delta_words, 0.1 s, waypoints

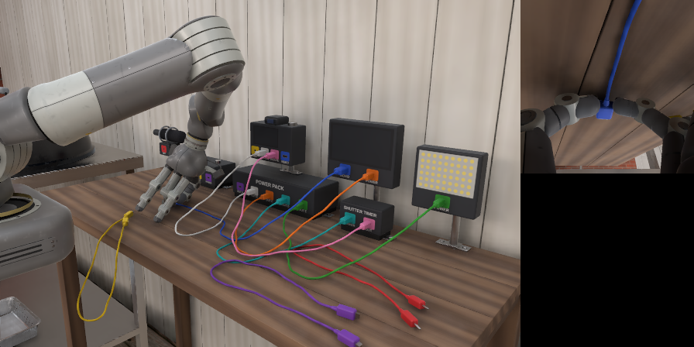R -235 382 1129, -36 93 7, -41 -9 -91, 14, tips 0 -21 158, 30 114 166, 0 17 160, -30 112 167. Base. Camera 392, 0 25 97, 100 0 0

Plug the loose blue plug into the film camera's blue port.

R up 20 tipaway 1 close 14t500526481i500492505m500462470r500492505
